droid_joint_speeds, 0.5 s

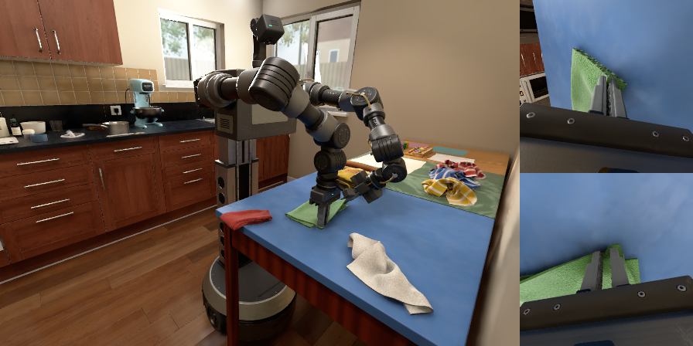R joints 97 9 -127 94 -54 5 -9, 514 -113 857, 0 -1 -100, 6 -100 1, 13. L joints 89 -4 -138 54 -60 67 64, 483 78 868, -66 -17 -74, 74 3 -67, 3. Torso joints 763. Base. Camera 905 -738 1266, -71 62 -33, 66 75 2

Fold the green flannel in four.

[0.00, 0.00, 0.00, 0.00, 0.00, 0.00, 0.00, 1.00, 0.00, 0.00, 0.00, 0.00, 0.00, 0.00, 0.00, 0.99, 0.000, 0.000, 0.000, 0.000]
